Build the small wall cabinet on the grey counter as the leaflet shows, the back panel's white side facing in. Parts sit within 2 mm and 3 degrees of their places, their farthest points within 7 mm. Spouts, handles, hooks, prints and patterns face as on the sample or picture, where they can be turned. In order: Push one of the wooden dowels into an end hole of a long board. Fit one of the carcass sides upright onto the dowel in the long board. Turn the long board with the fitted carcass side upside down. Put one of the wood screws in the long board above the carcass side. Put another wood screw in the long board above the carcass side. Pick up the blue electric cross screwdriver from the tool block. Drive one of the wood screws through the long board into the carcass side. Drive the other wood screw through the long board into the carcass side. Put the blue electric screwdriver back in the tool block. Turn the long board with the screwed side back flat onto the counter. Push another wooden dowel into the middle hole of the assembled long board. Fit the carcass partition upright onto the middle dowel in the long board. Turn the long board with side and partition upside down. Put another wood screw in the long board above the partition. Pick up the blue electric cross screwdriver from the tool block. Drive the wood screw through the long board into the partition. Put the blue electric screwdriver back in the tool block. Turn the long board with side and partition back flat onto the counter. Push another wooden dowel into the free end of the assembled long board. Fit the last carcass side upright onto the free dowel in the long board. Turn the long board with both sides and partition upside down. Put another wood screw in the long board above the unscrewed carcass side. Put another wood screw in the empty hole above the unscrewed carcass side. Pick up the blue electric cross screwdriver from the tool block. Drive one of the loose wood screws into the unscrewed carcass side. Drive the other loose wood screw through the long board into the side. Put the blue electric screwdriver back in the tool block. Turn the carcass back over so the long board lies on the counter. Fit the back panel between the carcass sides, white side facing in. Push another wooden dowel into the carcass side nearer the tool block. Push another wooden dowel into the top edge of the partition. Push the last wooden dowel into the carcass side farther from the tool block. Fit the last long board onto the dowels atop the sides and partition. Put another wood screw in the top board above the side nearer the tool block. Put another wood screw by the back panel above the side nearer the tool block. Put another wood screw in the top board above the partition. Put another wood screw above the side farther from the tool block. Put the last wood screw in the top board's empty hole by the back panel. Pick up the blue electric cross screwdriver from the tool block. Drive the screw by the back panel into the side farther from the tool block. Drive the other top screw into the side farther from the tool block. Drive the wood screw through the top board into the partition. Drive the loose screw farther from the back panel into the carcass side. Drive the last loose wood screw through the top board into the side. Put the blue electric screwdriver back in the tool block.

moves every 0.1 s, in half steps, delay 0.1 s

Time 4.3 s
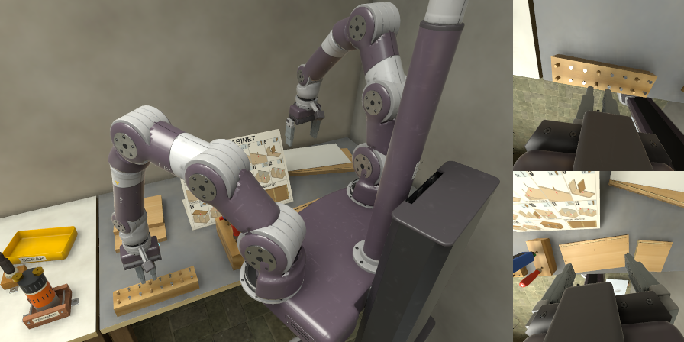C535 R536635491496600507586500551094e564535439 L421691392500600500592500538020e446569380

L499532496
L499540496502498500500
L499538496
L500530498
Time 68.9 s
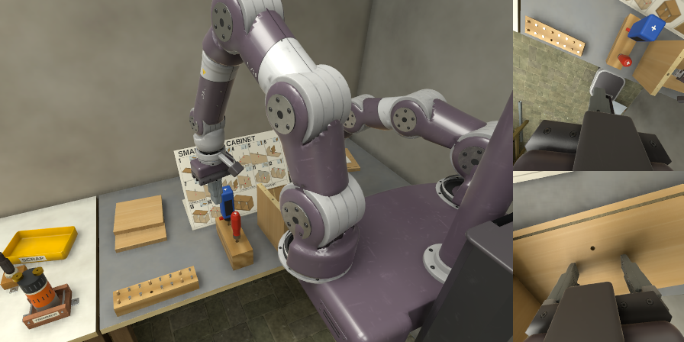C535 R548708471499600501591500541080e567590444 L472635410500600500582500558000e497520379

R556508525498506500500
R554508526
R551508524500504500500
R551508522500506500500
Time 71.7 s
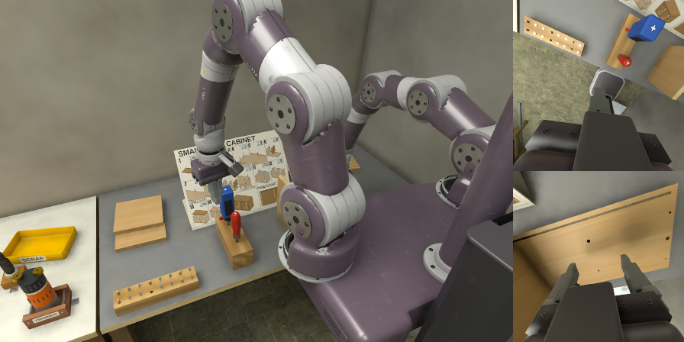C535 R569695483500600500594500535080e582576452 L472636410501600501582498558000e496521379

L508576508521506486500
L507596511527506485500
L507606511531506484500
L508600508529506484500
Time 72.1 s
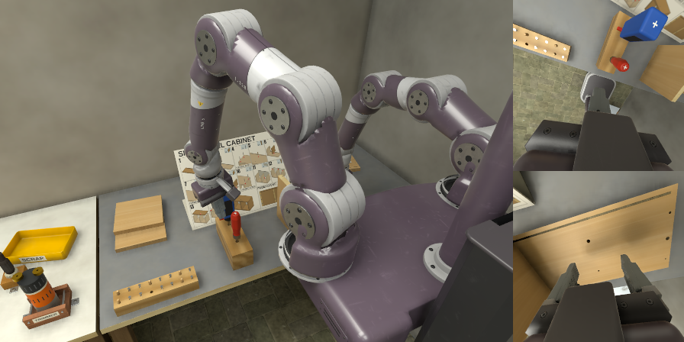C535 R569695483500600500594500535080e582576452 L474652412511598515583483553000e487532382

L508582506526506487500
L508558506520504491500
L505538505513502495500
R502498500 L504518501508502498500
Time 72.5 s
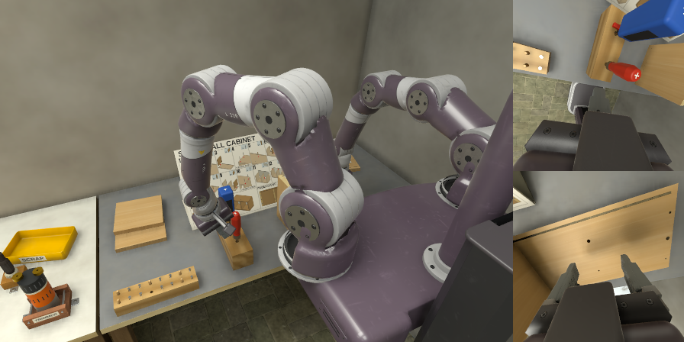C535 R569694482500600501594500535080e582576452 L475671414522592531582465545000e481552380

hold
hold
hold
hold
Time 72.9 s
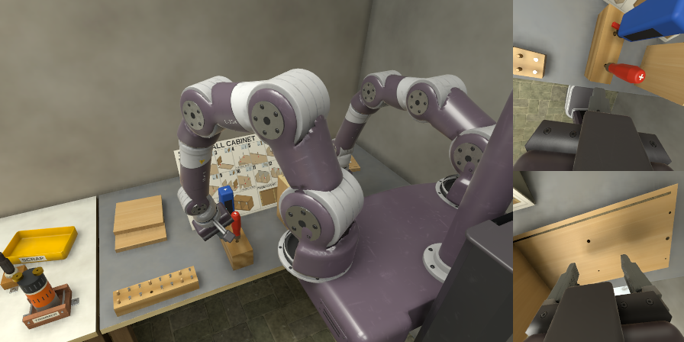C535 R569694483500600500594500535080e582576452 L475673415523591534582463543000e480555379

hold
hold
L504498499
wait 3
R501494498 L502494500
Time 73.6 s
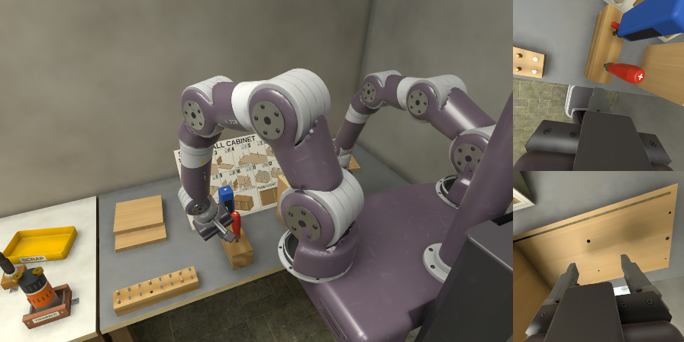C535 R569694483500600500594500535080e582576452 L476673415523591534582463543000e480555379

R501482498e497484505 L502482500e500486500
R502466500e497468505 L501466498e500470500
R502452500e499456502 L501452498e500456500
R501446498e500452500 L501446498e500450500
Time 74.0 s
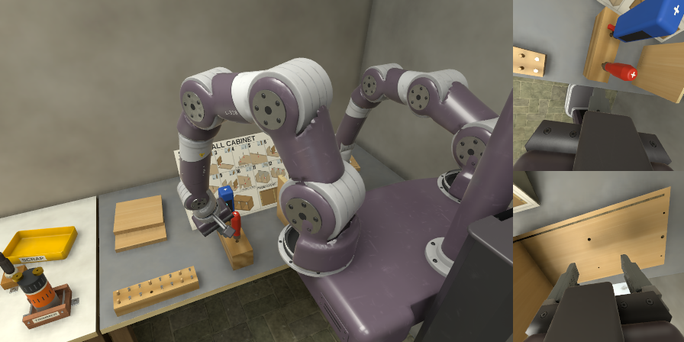C535 R569689483500600501594500535080e581572452 L475668415523591534582463543000e481552379

R501446498e500452500 L502446500e500450502
R501452498e500458500 L502452500e500456502
R502460500e500464500 L502460500e499464502
R502474500e499478502 L501474498e495474505
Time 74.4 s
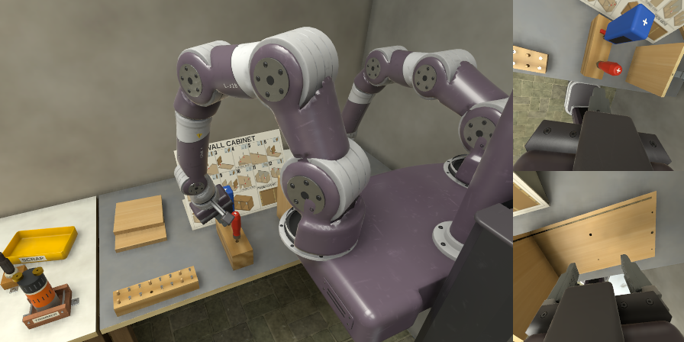C535 R569678483500600501594500535080e581561452 L475657415523591534582463544000e481541379

L501490498e495488503
Le499498502
hold
hold
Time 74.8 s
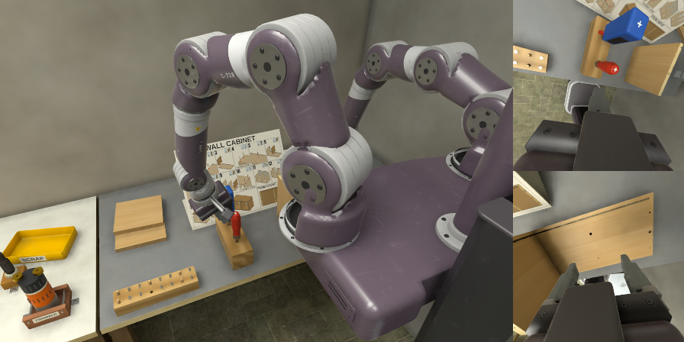C535 R569676483500600500594500535080e581558452 L475655415523591534582463544000e480537379

hold
B500498500
B501490500
B503477500
R507500502498500500500 B505463500
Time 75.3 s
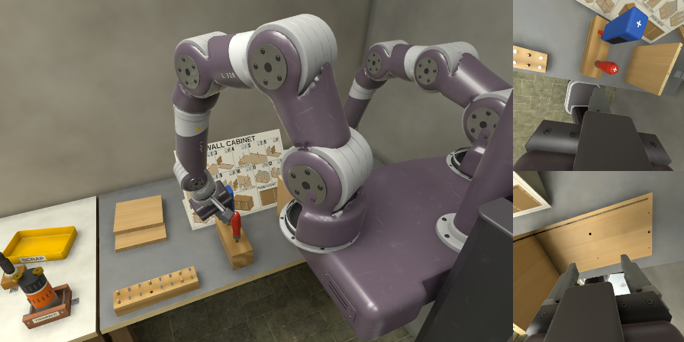C535 R570676483500600501594500535080e583558453 L476655415524591534582462543000e482537380

B506452500
B507445500
B508440500
B508439500
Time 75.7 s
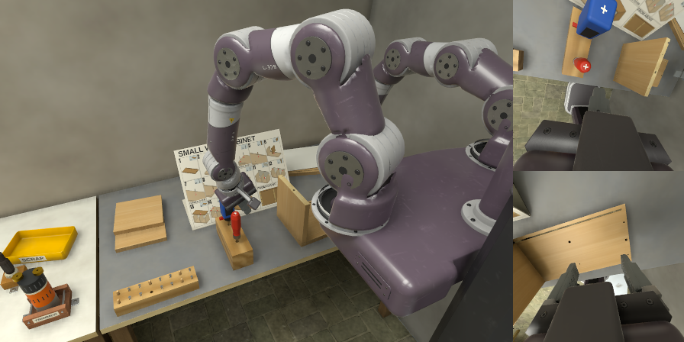C535 R587677494500600500594500535080e600558463 L494655426523591534582463543000e499537390

B507443500
B506450500
B506458500
R497496495 B504469499
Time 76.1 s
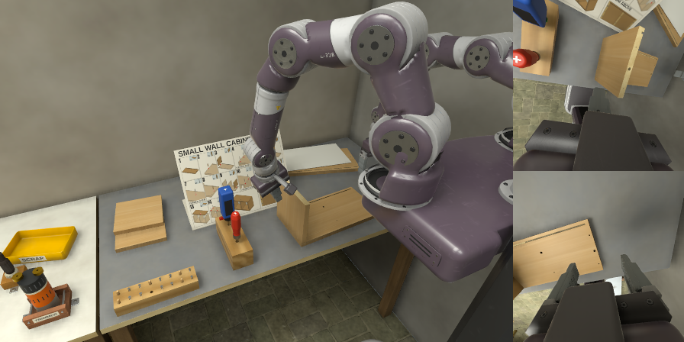C535 R609677506500600500594501535080e621558476 L516655438523591534582463544000e520537402

B502482499
hold
hold
hold
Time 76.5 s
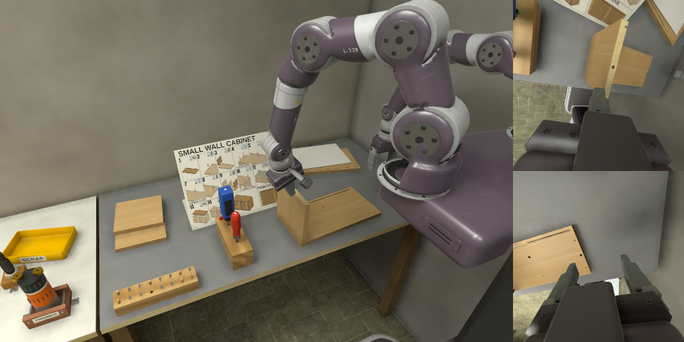C535 R617677511499600500594501534080e629558480 L524655443523591534582463543000e528537407

hold
hold
hold
R507508488495504505460 L507498502
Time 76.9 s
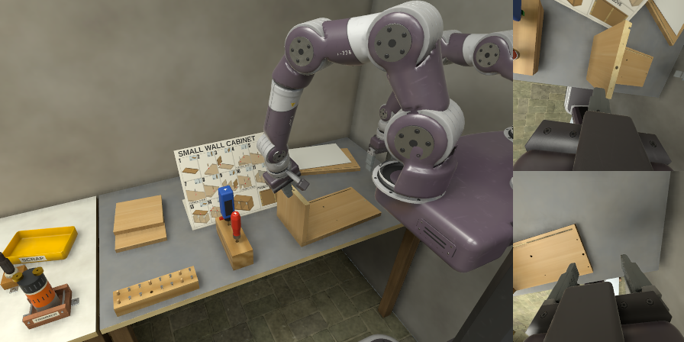C535 R616676510500600500594500534080e629558480 L522655442523591534582463543000e528537407

R507518469492508508460 L502498501
R510534448485512514460 L502498501
R511546431476516520500 L502498501
R514550426473518523500
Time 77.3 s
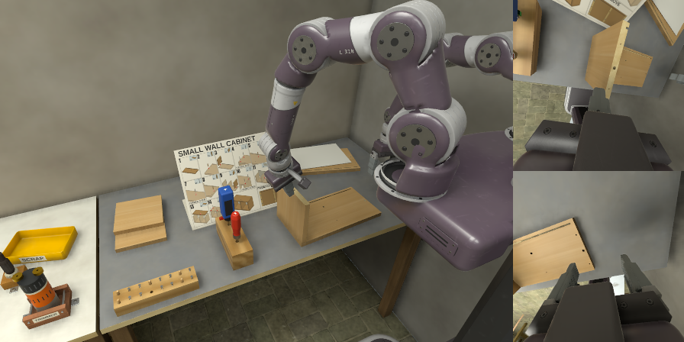C535 R617681504494600493595508529080e632561481 L523655443523591534582463543000e528537407

R516546432477518522460 L504498501
R513532451484514517460
R507518469490508511461
R502508483
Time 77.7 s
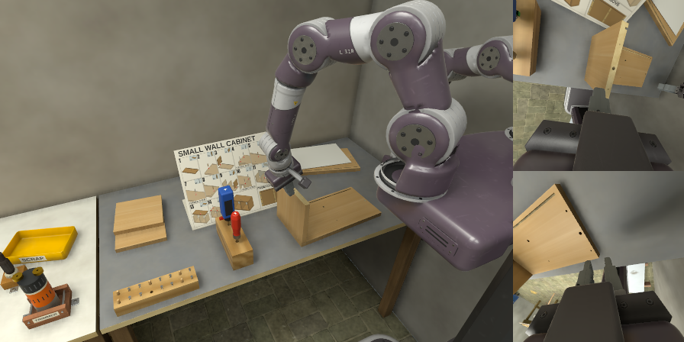C535 R620691491477595479595526515008e639571482 L524655444523591534582463543000e528537408

hold
hold
hold
hold
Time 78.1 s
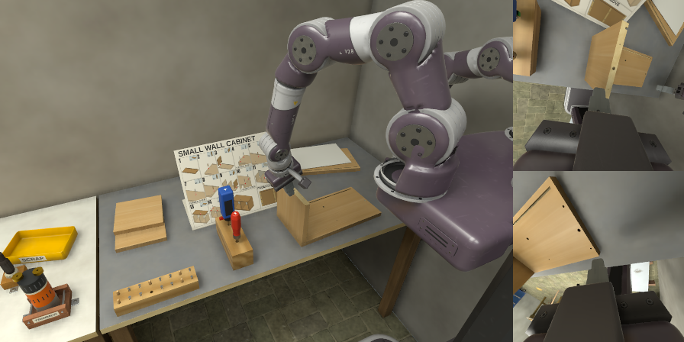C535 R620692489475594478595529513000e640572482 L524655444523591534582463543000e528537408

R501500498498500500500 L503510497500500498500
R501506498 L504524499
R500512498 L504542499501498496500
R498516499 L506556500502498491500
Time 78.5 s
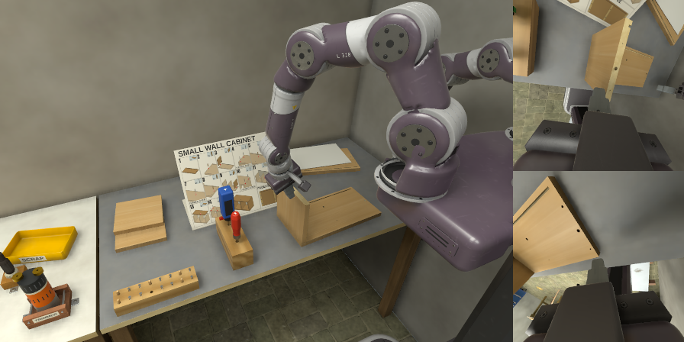C535 R620693489474594477595529513000e640573482 L524659444524591534582462543000e527540408

R498518499 L508568500502496491500
R497520497 L506574500502496491500
R499522496 L508576498504496491500
R500522498 L508576498504496491500
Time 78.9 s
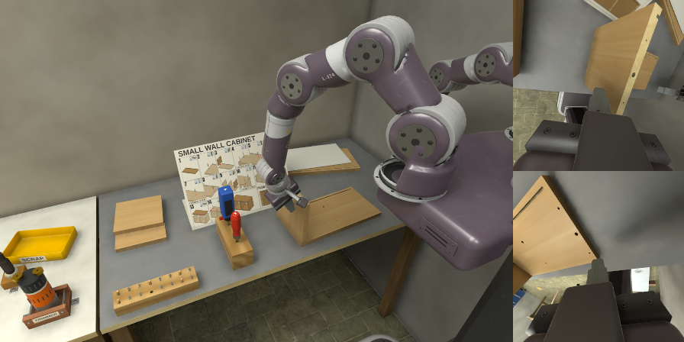C535 R619698489474594476595529513000e640579481 L526677444531588536577454545000e523559410

R498522499 L506576500502496491500
R498520499 L506576500502496491500
R500522498 L506576500502494491500
R500522498 L506576500502494491500
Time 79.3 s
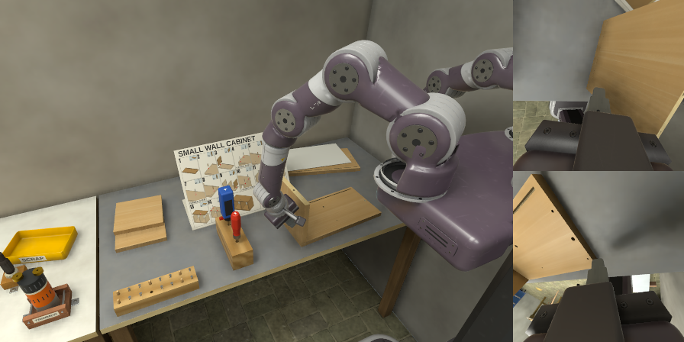C535 R618702489474594476595529513000e640583480 L527692445537585537572449546000e521574410

R498518500 L506568500502496493500
R498516499 L506558499503496495500
R500510498 L504540499501498496500
R501504498 L502522500501498498500
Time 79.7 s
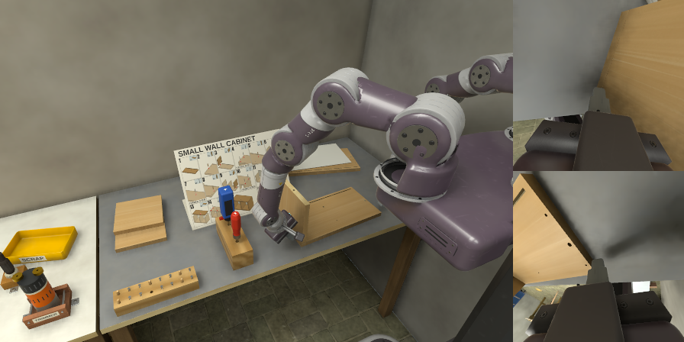C535 R618707489475594476595529513000e639588479 L528706445541582539568444547000e521591409

R501502498 L500508500
R501500498500498500500
hold
hold
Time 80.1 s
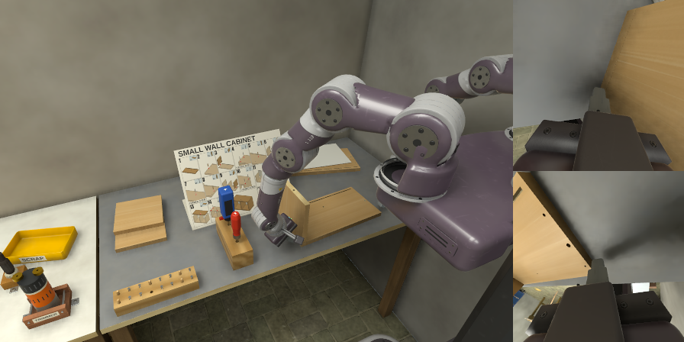C535 R618707489475594476595529513000e639589479 L528708445541582540567443547000e521595408

hold
R500504498 L504504499
R497512497 L506512500
R495518495 L509516502
R492518492502500500500 L513516503
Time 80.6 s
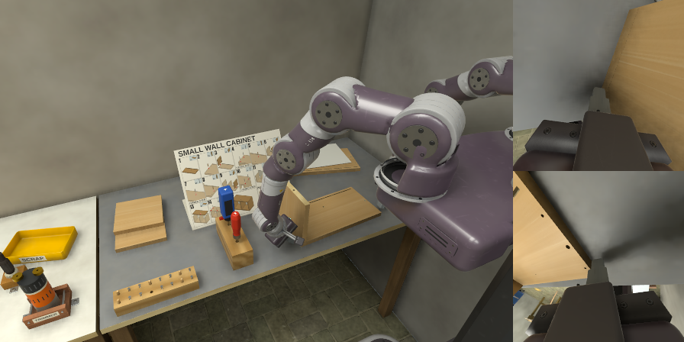C535 R617709489475594476595529513000e639591478 L529710445541582540567443547000e522596408

R487512491 L516510504
R485504491 L516504506
R485502491 L514500505
R488502493 L516500504
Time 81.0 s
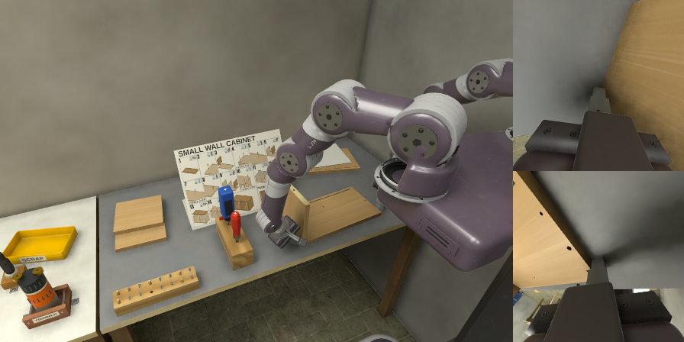C535 R615711488476594477595528514000e637593477 L531712446540582540568444547000e524599409

R490502492
hold
hold
R491498490497502505500 L515496500
